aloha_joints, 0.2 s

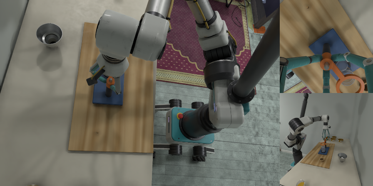R joints 156 21 -93 98 132 -98 143, 573 3 165, -2 -3 -100, 42 -91 2, 22, tips 0 -16 199, 15 9 199, -16 9 199. Torso joints 86. Camera 587 262 817, -17 -33 -93, -98 -6 19
[2.729, 0.370, -1.627, 1.713, 2.299, -1.714, 2.498, 0.12, 0.000, -0.016, 0.199, 0.015, 0.009, 0.199, -0.016, 0.009, 0.199, 0.086]

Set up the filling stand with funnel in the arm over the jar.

[2.730, 0.370, -1.627, 1.713, 2.299, -1.714, 2.498, 0.13, 0.000, -0.017, 0.199, 0.016, 0.010, 0.199, -0.017, 0.009, 0.200, 0.086]
